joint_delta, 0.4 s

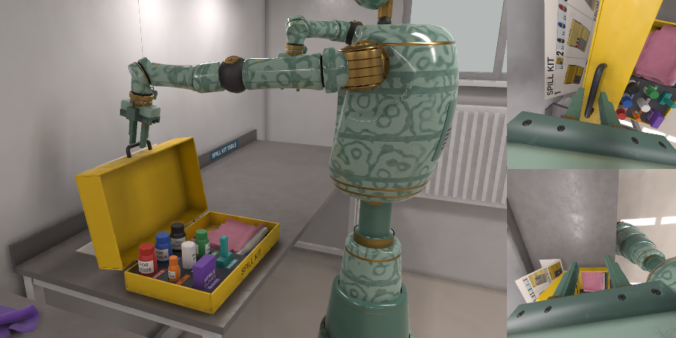R joints 115 55 -99 121 -113 109 -70, 381 -230 475, 10 0 -100, -98 -19 -10, 49. L joints 84 13 -61 18 91 -96 -57, 667 302 355, 20 0 -98, -98 -3 -20, 28. Torso joints 546. Base. Camera -210 1314 667, 42 -86 -30, -90 -43 -1

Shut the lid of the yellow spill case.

R494502498502497494503500 L491484525468464529472500 T504 B500500500
